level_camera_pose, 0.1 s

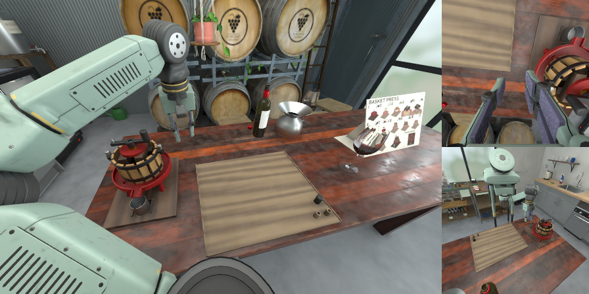R -120 273 400, -4 99 13, -95 1 -31, 33. Base. Head 0 40. Camera 555, 0 64 77, 100 0 0
R470568350496599513405501469033 B500500500 E500500

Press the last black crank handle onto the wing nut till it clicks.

R485574347499599517406505465034
